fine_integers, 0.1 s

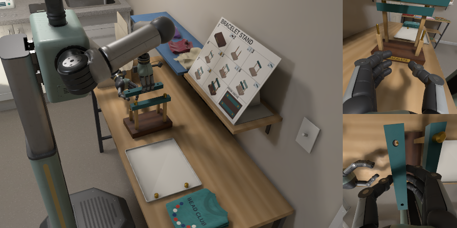R 422 112 220, 2 -2 -100, 5 -100 2, 24, tips 0 -22 144, 23 19 146, 0 20 146, -23 20 146. L 386 232 90, 20 -94 -26, -98 -21 0, 36, tips 0 28 144, 23 -26 147, 0 -26 146, -23 -26 146. Base. Camera -21 -1181 1113, 33 72 -61, 92 -39 3
42205,11212,22041,31212,807,270,2375,0,-2181,14378,2303,1941,14628,0,1964,14621,-2303,1987,14600,38585,23215,9006,15729,-12719,12068,3599,0,2790,14436,2303,-2601,14655,0,-2578,14637,-2303,-2594,14647,0,0,0

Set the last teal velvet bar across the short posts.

42326,11326,20055,31227,816,276,890,0,535,13169,2303,257,14028,0,280,14021,-2303,303,14002,38585,23232,9001,15732,-12722,12064,3601,0,2869,14413,2303,-2613,14649,0,-2557,14629,-2303,-2563,14638,-2,5,0
